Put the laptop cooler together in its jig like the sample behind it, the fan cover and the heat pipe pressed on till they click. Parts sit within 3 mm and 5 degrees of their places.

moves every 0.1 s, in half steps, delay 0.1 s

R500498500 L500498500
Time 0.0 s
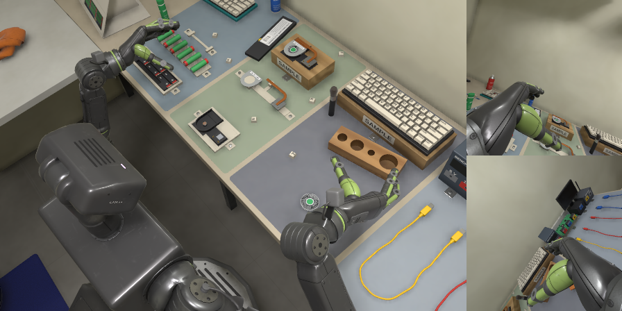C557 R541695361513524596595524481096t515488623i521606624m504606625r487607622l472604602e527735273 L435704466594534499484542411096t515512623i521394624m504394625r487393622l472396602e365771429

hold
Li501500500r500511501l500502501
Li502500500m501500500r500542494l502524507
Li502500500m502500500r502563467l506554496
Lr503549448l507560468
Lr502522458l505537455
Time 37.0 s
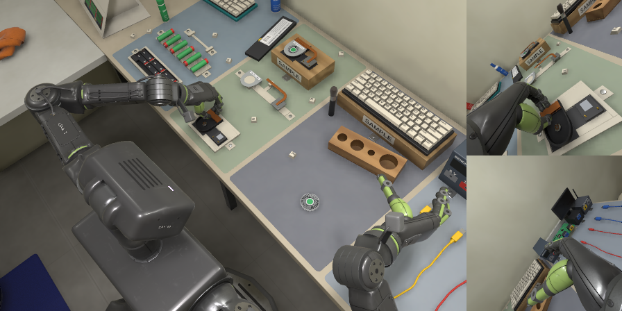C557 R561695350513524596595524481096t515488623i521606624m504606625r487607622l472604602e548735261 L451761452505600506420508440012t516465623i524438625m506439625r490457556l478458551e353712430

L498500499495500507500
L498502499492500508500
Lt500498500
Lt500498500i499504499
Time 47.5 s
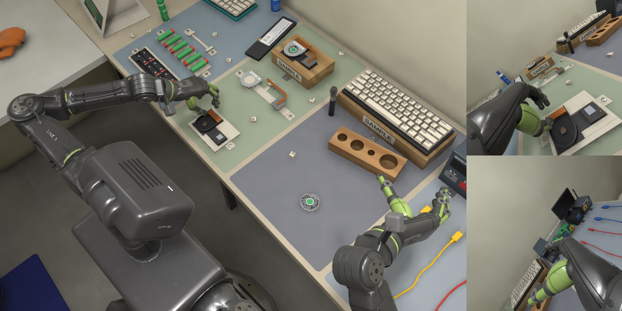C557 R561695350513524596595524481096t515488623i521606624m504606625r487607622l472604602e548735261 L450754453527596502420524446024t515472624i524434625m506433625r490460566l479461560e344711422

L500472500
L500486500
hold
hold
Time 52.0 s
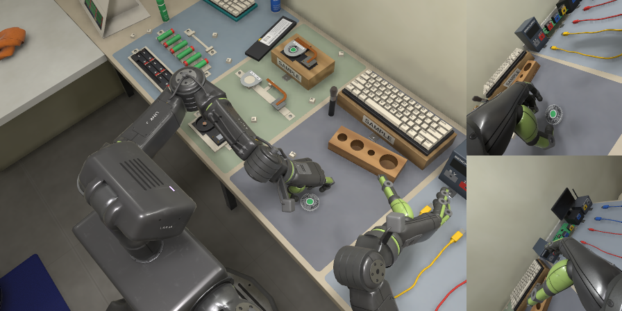C557 R562695350513524596595524481096t515488623i521606624m504606625r487607622l472604602e548735261 L517756379500600500405500468036t515488612i515418613m506456574r490459566l478461560e447709433

L496496500
hold
L496498500
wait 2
L499510502
L500522500
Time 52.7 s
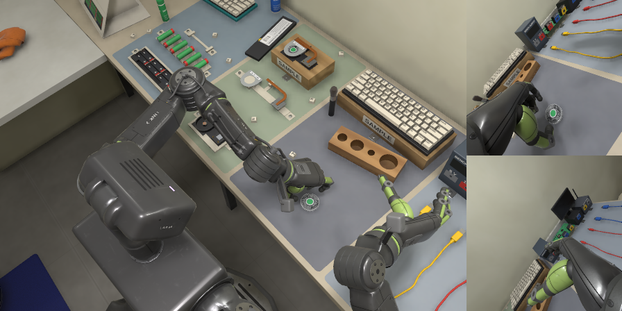C557 R562695350513524596595524481096t515488623i521606624m504606625r487607622l472604602e548735261 L517755379500600500405500468036t515488612i515418613m506456574r490459566l478461560e447709433

L500532500
L500534500
L500532500
L498526499
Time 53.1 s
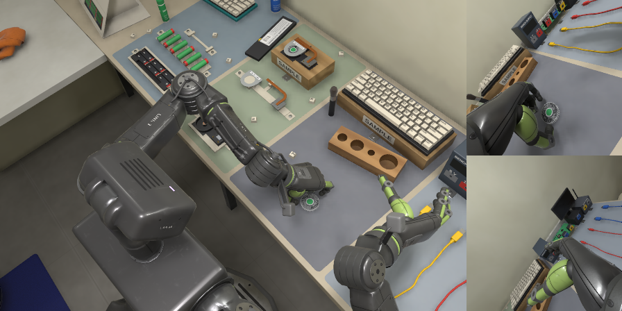C557 R562695350513524596595524481096t515488623i521606624m504606625r487607622l472604602e548735261 L517762379500600500405500468036t515488612i515418613m506456574r490459566l478461560e447713433

L498518499
L498510499
L498504499
L497502501
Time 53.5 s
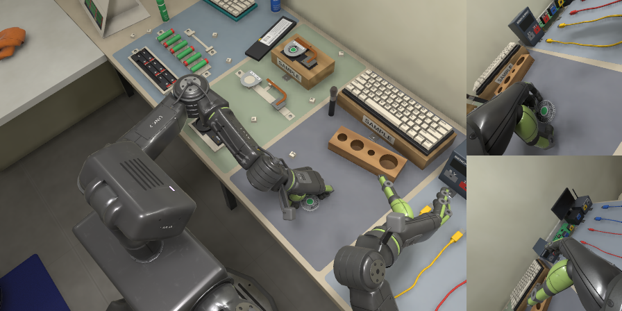C557 R562695350513524596595524481096t515488623i521606624m504606625r487607622l472604602e548735261 L517766379500600500405500469036t515488612i515418613m506456574r490459566l478461560e447716432

L497502501
hold
Lt501495495i501505495
L498500499
Lt501496496i501504496
L498498499t501496498i500503499
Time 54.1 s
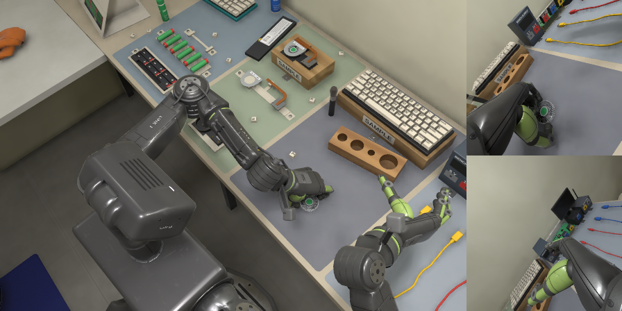C557 R562695350513524596595524481096t515488623i521606624m504606625r487607622l472604602e548735261 L517767379500600500405500469030t516484608i516423608m506456574r490459566l478461560e447716432

L498500499t501495499i501505500
L498502499t500498500i500502500
L497504501t500498500i500502499
L497506501t500496499i500504498m500500497r500500497l501500498
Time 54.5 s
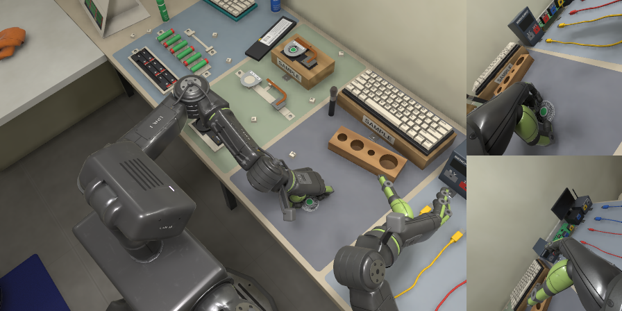C557 R562695350513524596595524481096t515488623i521606624m504606625r487607622l472604602e548735261 L517767379500600500405500469027t516482607i516424608m506456574r490459566l478461560e447716432

Li501504499
Lm500500497r500500497l501500497
Lm500500497r500500497
hold
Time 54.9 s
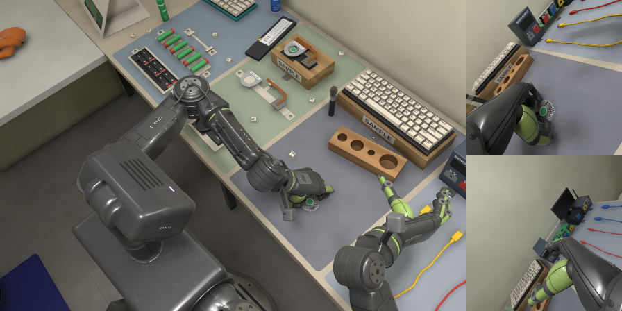C557 R562695350513524596595524481096t515488623i521606624m504606625r487607622l472604602e548735261 L518767379501600500405501469027t516482606i517424607m506456571r490459563l479461557e447716432

Lm500500497r500499498l500499498
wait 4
L496502500
L496496500
L494482504
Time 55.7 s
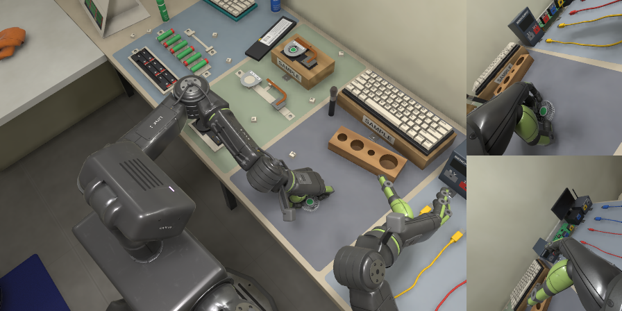C557 R562695350513524596595524481096t515488623i521606624m504606625r487607622l472604602e548735261 L517767379501600500405501469027t516481606i517424607m506456567r490459561l479460555e447716432

L488466508e489478511
L468454525501504492500t500496499i500506499m500500499r500499498l500499499e460470529
L446452546504506486500
L428458563507508479500t500494499i501507498m500499498r500499497l500499498
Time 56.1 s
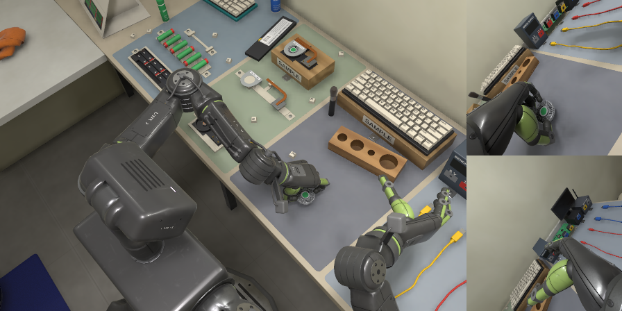C557 R562696350513524596595524481096t515488623i521606624m504606625r487607622l472604602e548735261 L513760382504600501405504470026t516481606i516424608m506456567r490458560l478459554e443712435

L419466572508510475500
L415476573511510474500m500499497r500499498l500499498
L415480573513510479500e342502529
L417484573514510488500e343492512
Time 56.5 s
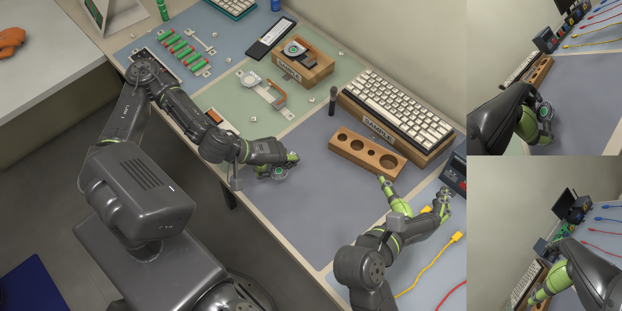C557 R561695350513524596595524481096t515488623i521606624m504606625r487607622l472604602e548735262 L497753397522597507405523478027t516481607i516424608m506455564r490457557l478458552e416712446

L420488575514510497500e346486495
L421492577512512503500
L420494577509510508500
L416496575508510512500
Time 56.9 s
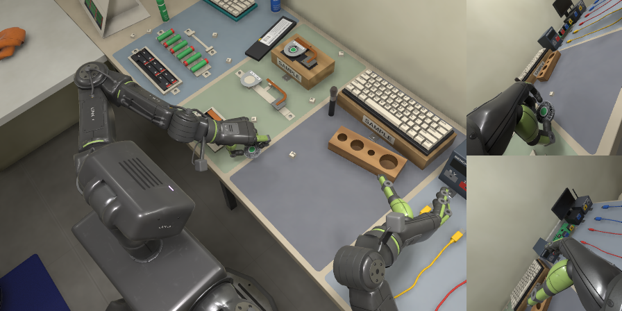C557 R561695350513524596595524481096t515488623i521606624m504606625r487607622l472604602e548735261 L480751413524596514404526488027t516481607i516424608m506455563r490457557l478458552e383710445

L419498574505510515500
L421504577498510521500
L423508578490510524500
L427514575486510522500
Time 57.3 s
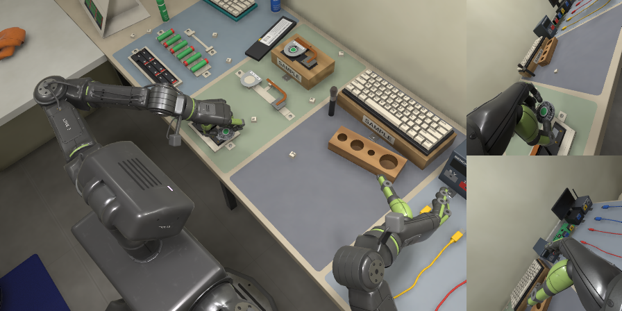C557 R561695350513524596595524481096t515488623i521606624m504606625r487607622l472604602e548735261 L462752429513598513401514495027t516481607i516424608m506455563r490457557l478458552e359710435

L432520569485510520500
L441528557487508514500
L455532544490506509500
L474530526496504505500
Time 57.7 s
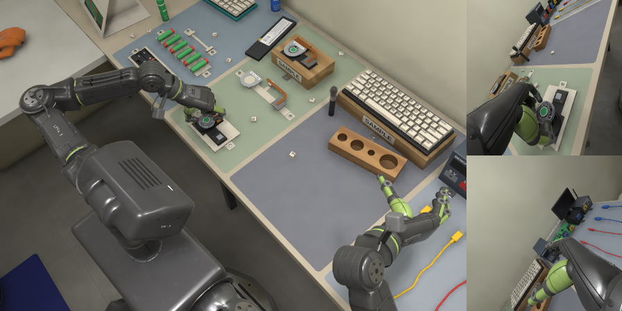C557 R561695350513524596595524481096t515488623i521606624m504606625r487607622l472604602e548735261 L448757442502600502400502500027t516481607i516424608m506455563r490457557l478458552e350711428

L486526512498504504500
L495514502
L500504500
hold
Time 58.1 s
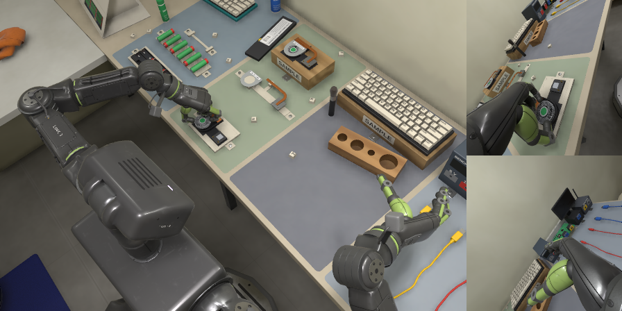C557 R561695350513524596595524481096t515488623i521606624m504606625r487607622l472604602e548735261 L445761445500600500400500503027t516481607i516424608m506455563r490457557l478458552e349711427

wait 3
L503498499
L503498497
hold
hold
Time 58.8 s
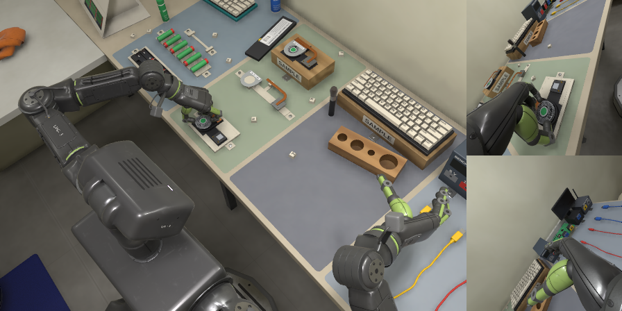C557 R561695350513524596595524481096t515488623i521606624m504606625r487607622l472604602e548735261 L445761445500600500400500503027t516481607i516424608m506455563r490457557l478458552e350711428

hold
L500500500
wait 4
L502500501
L501502503
L501502503
hold
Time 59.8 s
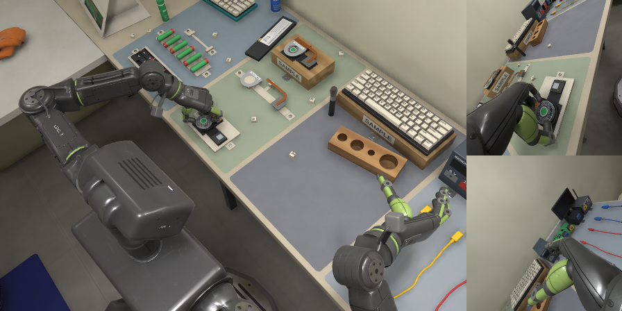C557 R561695350513524596595524481096t515488623i521606624m504606625r487607622l472604602e548735261 L445762445500600500400500503027t516481607i516424608m506455563r490457557l478458552e350711428

L501502498
L501506498
L500508500
L500506500
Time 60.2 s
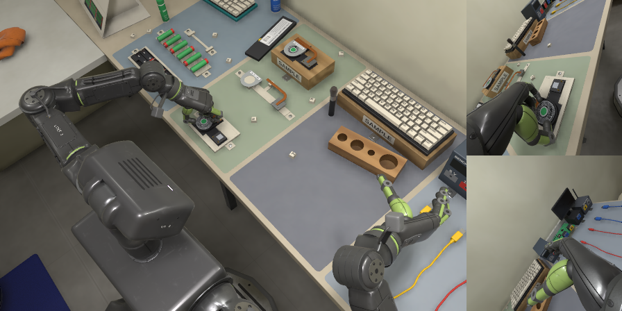C557 R561695350513524596595524481096t515488623i521606624m504606625r487607622l472604602e548735261 L446763445500600500400500503027t516481607i516424608m506455563r490457557l478458552e350711428

hold
hold
hold
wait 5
Lt500497499i500504499
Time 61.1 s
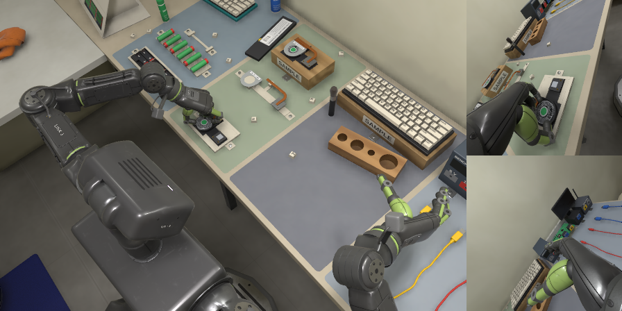C557 R561695350513524596595524481096t515488623i521606624m504606625r487607622l472604602e548735261 L446764445500600500400500503027t516481607i516424608m506455563r490457557l478458552e350711428

Lt500499500i500501500
Lt499502500i500498500
Lt500504502i500496502
Lt500504502m500500501r500500501l500500501
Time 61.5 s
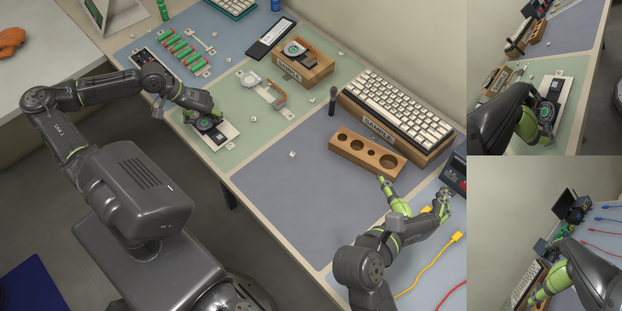C557 R561695350513524596595524481096t515488623i521606624m504606625r487607622l472604602e548735261 L446764445500600500400500503028t516482607i516423608m506455563r490457557l478458552e350711428

Li499498501m500501505r500500503l500502503
hold
Lm500501504
L500496500r500501501l501500501
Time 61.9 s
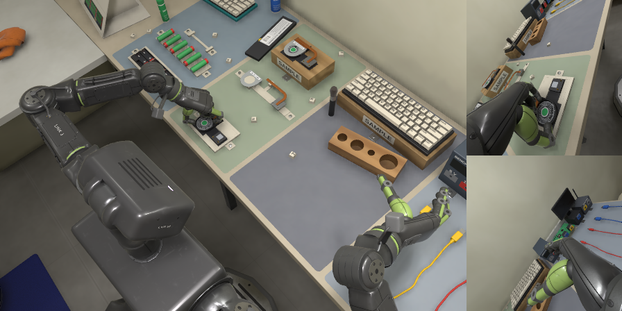C557 R561695350513524596595524481096t515488623i521606624m504606625r487607622l472604602e548735261 L446764445500600500400500503032t516485608i515421609m506456568r490457559l478460554e350711428

L500488500r500501501
L500478500r500501501l501500501
L500464500m500500503r500500502l500500502
L501458498m500500504
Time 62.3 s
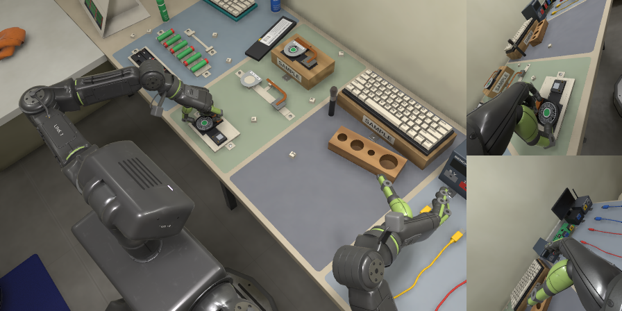C557 R561695350513524596595524481096t515488623i521606624m504606625r487607622l472604602e548735261 L445761445500600500400500503032t516485609i515421609m506456569r490458561l479460555e350711428

L501462498m500500504r499500502l500500502
L500472500r499500502l500500502
L500486500
Lm500500501r500500502
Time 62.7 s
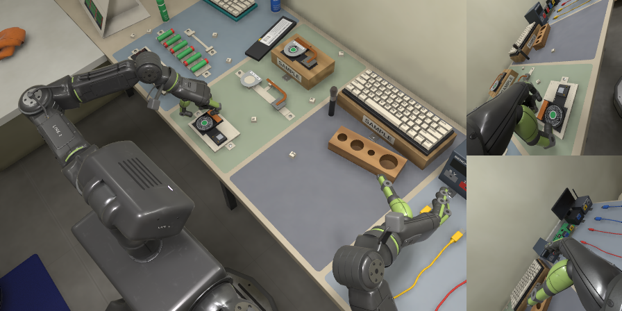C557 R561695350513524596595524481096t515488623i521606624m504606625r487607622l472604602e548735261 L445754445500600500400500503032t516485609i515421609m506457573r490458563l478460558e350711428

Lr500501501l500501501
hold
Lr500501501l501501501
hold
Lt500501502i499498504
Lt502508510i499490512
Lt500517514i499481514
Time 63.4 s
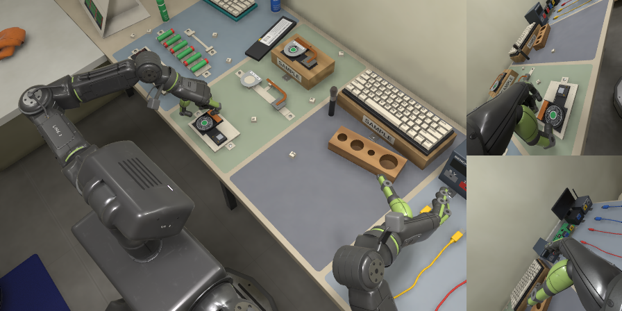C557 R561695350513524596595524481096t515488623i521606624m504606625r487607622l472604602e548735261 L446754445500600500400500503034t516486610i515419612m506457574r490459565l479461560e350710428

Lt497522511i501479509
Lt499518504i501489503r500501501
Lt500508500i501495500
Lt500503499
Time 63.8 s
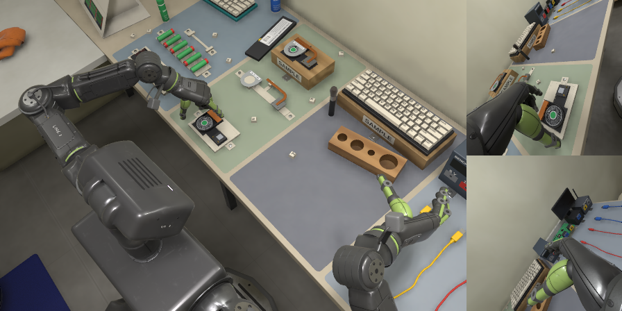C557 R561695350513524596595524481096t515488623i521606624m504606625r487607622l472604602e548735261 L446754445500600500400500503069t515510624i515396624m506457574r490460566l479461560e350710428

hold
Li500499500
Lt500501500
hold
hold
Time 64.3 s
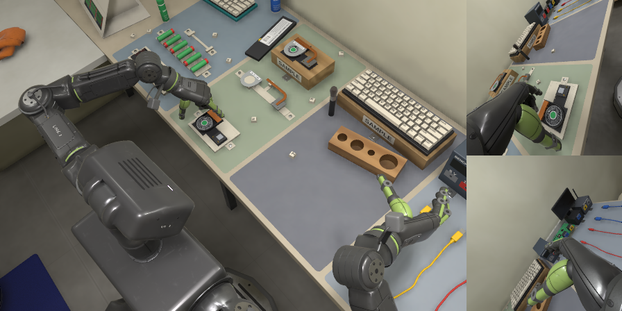C557 R561695350513524596595524481096t515488623i521606624m504606625r487607622l472604602e548735261 L446754445500600500400500503072t515512623i515394624m506457574r490460566l479461560e350710428

hold
L508486508503506497500t500495502i500508502
L517476520508512492500t500488502i500515502
L532474537518522488500t500489501i500509501
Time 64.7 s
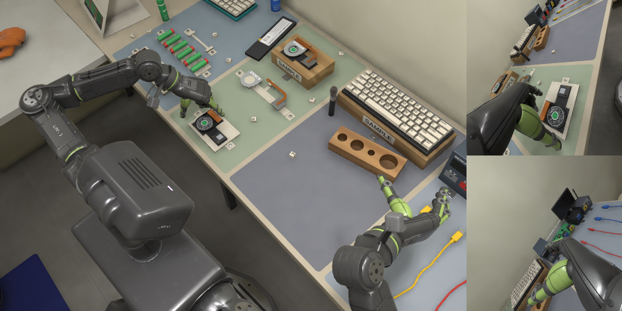C557 R561695350513524596595524481096t515488623i521606624m504606625r487607622l472604602e548735261 L447752446501600502400501506067t515509624i515399625m506457574r490460566l479461560e350710428

L545478552525532487500t500490500i500504500
L558482564526542489500t500497500i500503500
Re501500498 L565488573523548492500t500501500i500501500e574488545
L569494579519550497500t500496500i500506500m500500499r500500499l500500499
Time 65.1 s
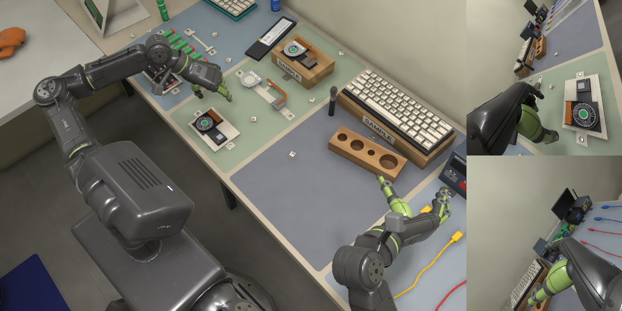C557 R561695350513524596595524481096t515488623i521606624m504606625r487607622l472604602e548735261 L457748459512598516405506532052t515499625i515408626m506457574r490460566l479461560e359710434

L568496581515552500500t500497500i500501500m501500500l501500500
L567506578512552498500t500497500i500503500m500500499l500500499
L562510574509548495500t500500499i500499500m500500501l500500501
L551516563509538493500i500499500r500500501
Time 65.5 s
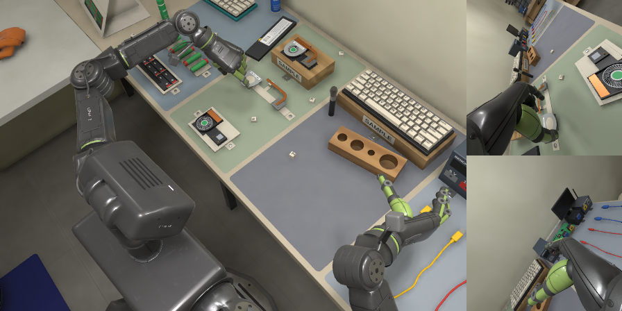C557 R561695350513524596595524481096t515488623i521606624m504606625r487607622l472604602e548735261 L472748476520596519424503565048t515496625i515411626m506457574r490460566l479461559e381708444

L538520549509528493500t500501500
L522524531509518495500
L511522515505510498500
hold
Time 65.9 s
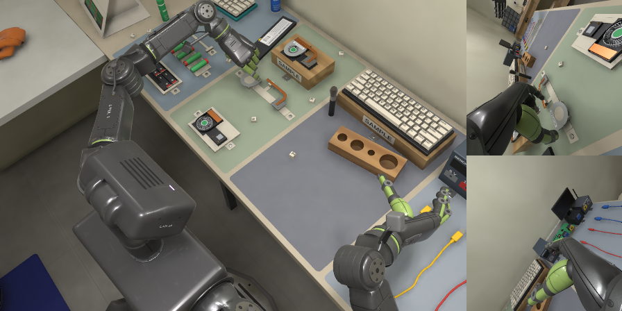C557 R562695350513524596595524481096t515488623i521606624m504606625r487607622l472604602e548735261 L480753485528594519438502579049t515497624i515410626m506457575r490460566l479461560e400711447

L499502502503500499500
hold
hold
hold
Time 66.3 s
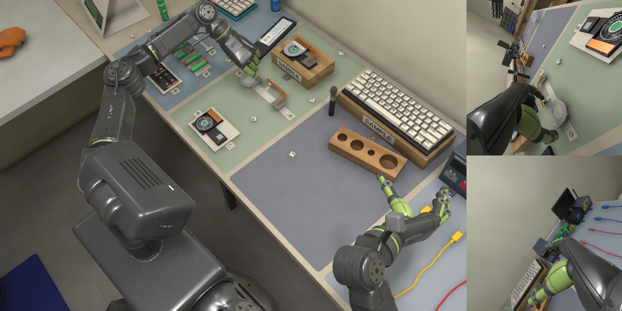C557 R561695350513524596595524481096t515488623i521606624m504606625r487607622l472604602e548735261 L480754486528594520439502579049t515497624i515410626m506457575r490460566l479461560e402712447

hold
L498496499
L496496498
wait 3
L500512500e502498501
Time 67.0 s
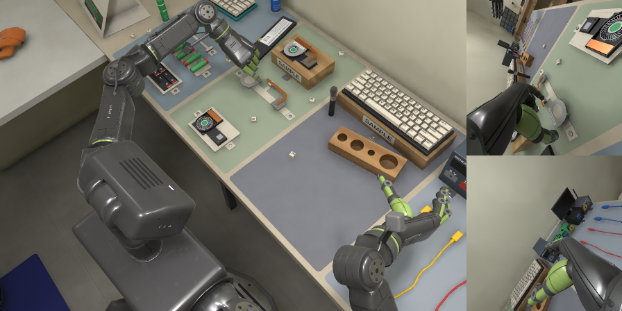C557 R561695350513524596595524481096t515488623i521606624m504606625r487607622l472604602e548735261 L480754486528594520439502579049t515497624i515410626m506457575r490460566l479461560e401712447

L500526500500498500500
L500532500
L499530497500498500500
L499522497
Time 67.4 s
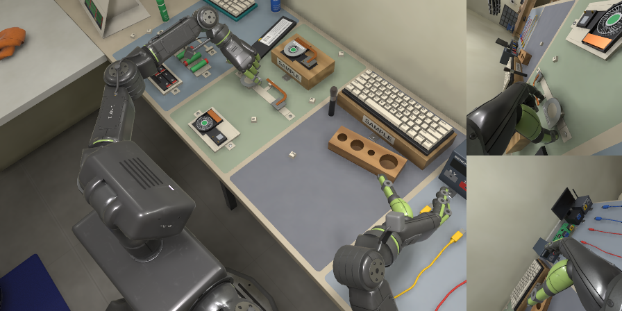C557 R561695350513524596595524481096t515488623i521606624m504606625r487607622l472604602e548735261 L480760486528594520438502579049t515497624i515410626m506457575r490460567l479461560e401713447

L498516499
hold
hold
Lt501499500
hold
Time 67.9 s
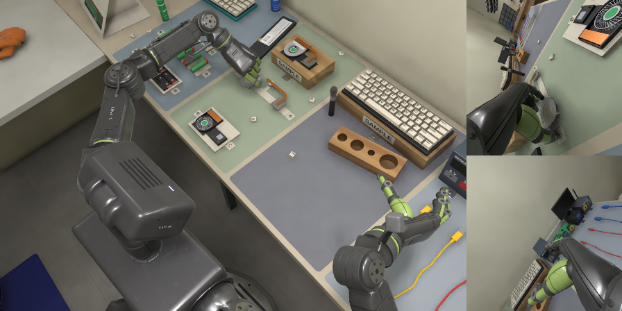C557 R561695350513524596595524481096t515488623i521606624m504606625r487607622l472604602e548735261 L480762486528594520438501578049t514497624i515410626m506457575r490460567l479461560e401715447

Lt501495500i500504500
L501500498
L501498498500498500500t501495500
L501498498t501495500i500504500
Lt501495500i500504500
Lt501495500i500504500
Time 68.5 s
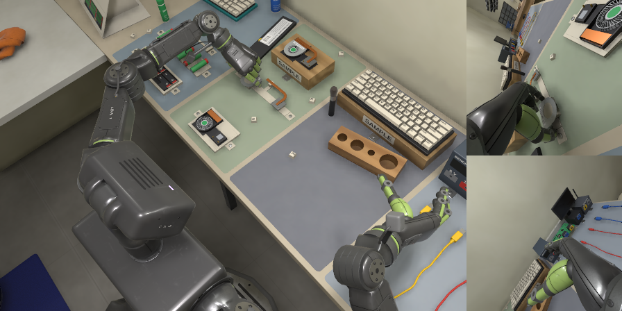C557 R561695350513524596595524481096t515488623i521606624m504606625r487607622l472604602e548735261 L480762486527594521437501578043t514493624i515414626m506457575r490460567l479461560e401715447

Lt501495500i500505500
L499498497t501495500
Lt500498500i500502500l500500499
Lt501494500i501506500m500500498r500500498l500500498
Lt501489499i501510499m500500497r500500497l501500497
Lt501488499i501511499m500500497r500500497
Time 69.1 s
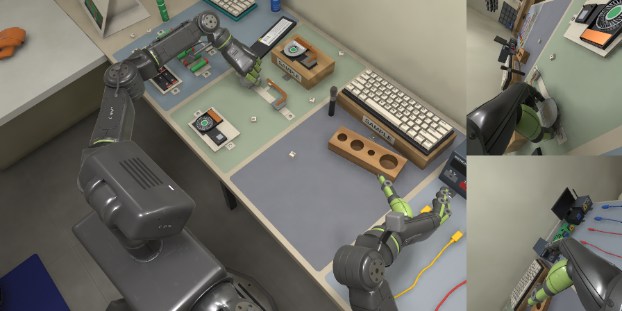C557 R561695350513524596595524481096t515488623i521606624m504606625r487607622l472604602e548735261 L480762486527594521437501578038t514489624i515417626m506457573r490460565l478461559e401715447

Lt501487499i501512499m500500497r500500497l501499497
Lm500500497r500500497
Li501512499m500500497r500500497l501499498
Lm500500497r500500497l500500498
hold
L500496500m500500497r500499497l500500498
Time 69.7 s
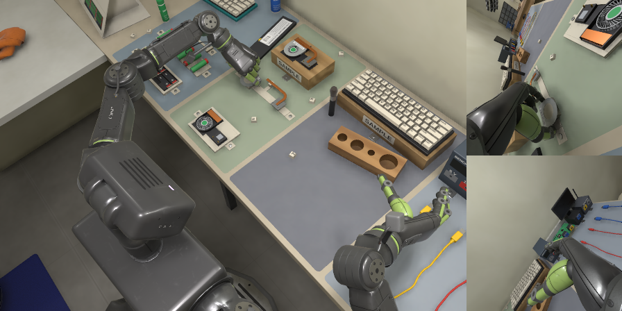C557 R561695350513524596595524481096t515488623i521606624m504606625r487607622l472604602e548735261 L480762486527594521437501578037t514489624i515418625m506456568r490460560l479460554e401715447

L498490499
L496476494m500500497r500499498l500499498
L488464486
L471460466501500503500
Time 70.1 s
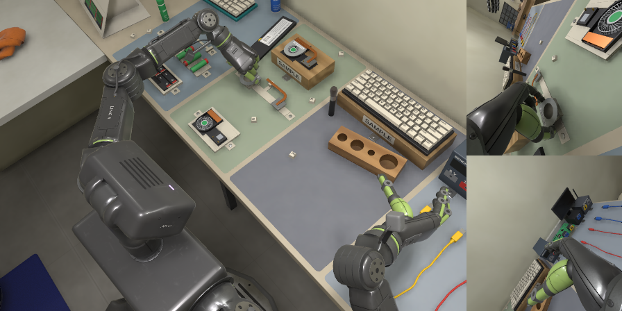C557 R562695350513524596595524481096t515488623i521606624m504606625r487607622l472604602e548735261 L480759486528594521437501578037t515489624i515418625m506456564r490459557l478459552e400714447

L452464445503500503500m500499499r500499499l500499499
L437470428503500503500e404484485
L430480420500500504500e405488479
L429488418r499498499e407494474
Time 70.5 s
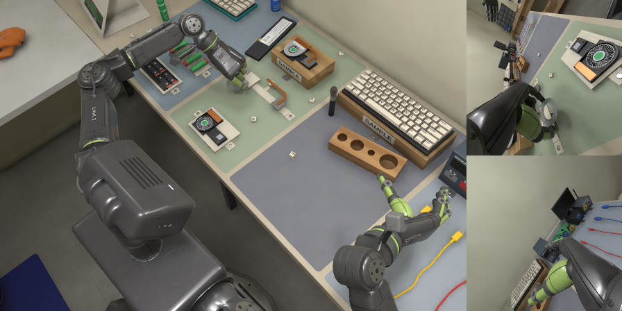C557 R561695350513524596595524481096t515488623i521606624m504606625r487607622l472604602e548735261 L469753473525594523437498577037t515489624i515418625m506455563r490458556l478458551e385711445

L429498416e410500466
L430502418
L432508424496502498500
L443514435495502496500
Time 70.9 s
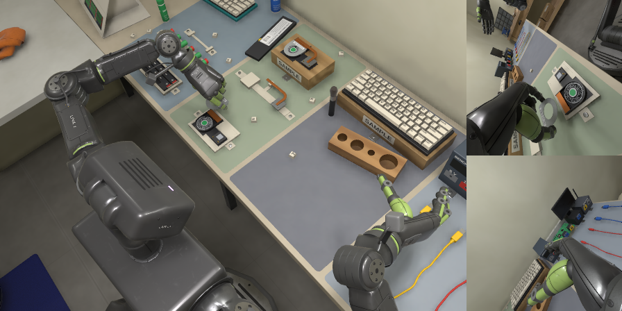C557 R561695350513524596595524481096t515488623i521606624m504606625r487607622l472604602e548735261 L454753456524594522437498577037t515488624i515418625m506455563r489457556l478458551e365710438

L456522449
L472524469
L485522483498502499500
L494512493
